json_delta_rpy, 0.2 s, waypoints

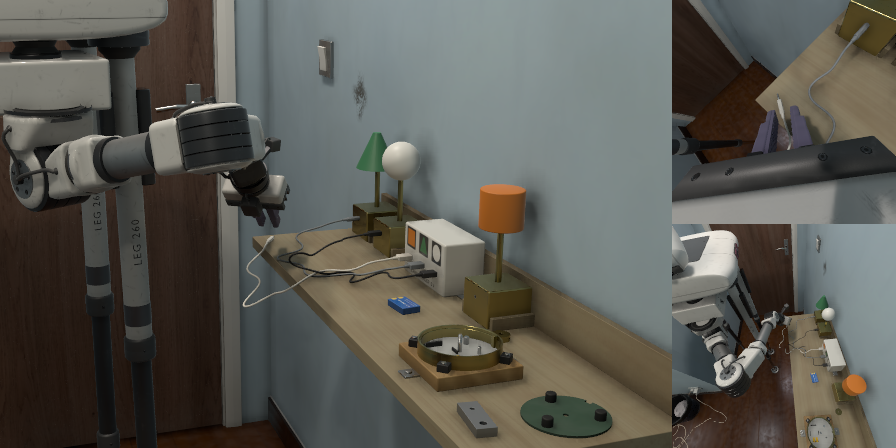R 125 418 55, -49 47 -73, 69 72 -1, 19. Base. Camera 1738 -286 518, -85 45 -26, 46 89 1

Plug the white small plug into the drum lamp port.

{"arm": {"position": {"x": -8.0, "y": -0.8, "z": -11.0}, "rotation": {"roll": 0.0, "pitch": 0.0, "yaw": 4.0}}, "base": {"forward": 0.0, "left": 0.2, "turn_left": 0.0}}
